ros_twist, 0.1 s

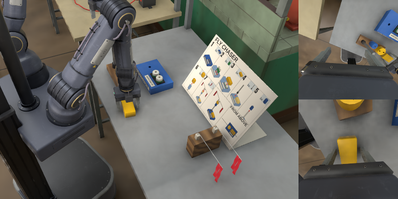R 315 -229 20, 0 -1 -100, 88 -48 0, 76. L 463 122 243, 0 0 -100, 0 -100 0, 110. Base. Camera -291 -984 1109, 48 49 -73, 72 -69 1

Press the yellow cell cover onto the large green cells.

right_twist: {linear: {x: 0.005, y: 0.000, z: 0.001}, angular: {x: 0.00, y: 0.00, z: 0.00}}
right_gripper: {position: 0.036}
left_twist: {linear: {x: 0.000, y: 0.000, z: 0.000}, angular: {x: 0.00, y: 0.00, z: 0.00}}
left_gripper: {position: 0.110}
cmd_vel: {linear: {x: 0.000, y: 0.000}, angular: {z: 0.00}}
